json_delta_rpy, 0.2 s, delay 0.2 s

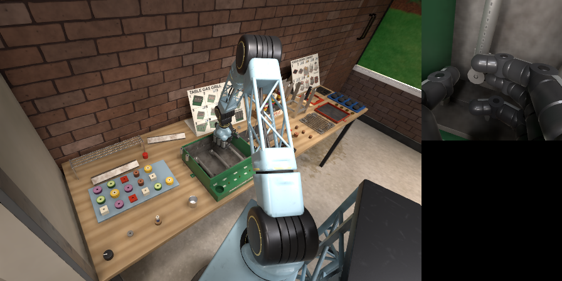R 512 -545 49, -2 -18 -98, 11 98 -18, 37, tips 0 -59 176, 30 -15 154, 0 1 172, -30 -19 145. Base. Camera 106 316 947, 37 -63 -68, -82 -57 9

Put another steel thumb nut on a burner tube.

{"arm": {"position": {"x": 0.7, "y": 2.8, "z": 32.6}}}
